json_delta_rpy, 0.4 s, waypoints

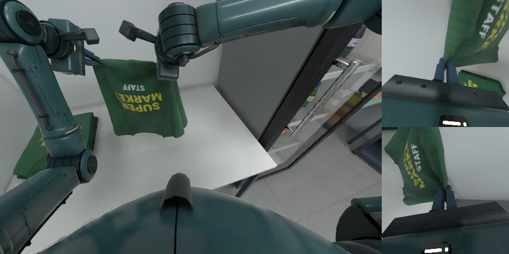R 532 50 1231, 76 28 -58, 63 -11 77, 7. L 571 257 1232, 77 -6 -63, -62 12 -78, 7. Base. Head -4 48. Camera 108 -6 1423, 67 -5 -74, -7 -100 0

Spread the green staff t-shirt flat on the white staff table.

{"right": {"position": {"x": -0.1, "y": 0.0, "z": 0.2}, "rotation": {"roll": -0.1, "pitch": 0.0, "yaw": 0.0}, "grip": 0.05}, "left": {"position": {"x": -0.1, "y": 0.0, "z": 0.3}, "rotation": {"roll": -0.1, "pitch": -0.1, "yaw": 0.0}}, "base": {"forward": -2.0, "left": 5.3, "turn_left": 0.8}, "head": {"pan": -0.1, "tilt": 0.0}}
